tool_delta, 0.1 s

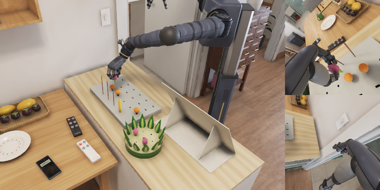R 109 504 1662, 0 100 0, -100 0 6, 96, tips 15 -12 123, 21 106 124, 4 106 125, -13 107 122, -28 104 102. L -154 784 1226, 0 100 0, 85 0 53, 20, tips 15 -30 124, 24 -64 125, 7 -66 125, -10 -40 62, -21 -39 56. Base. Camera 959, 1 60 80, 100 -2 0

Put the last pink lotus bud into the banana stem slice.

R499500500t500500500 L433499499500499470485t500496499i500502499m500502499r500500500l500500501 B500500500
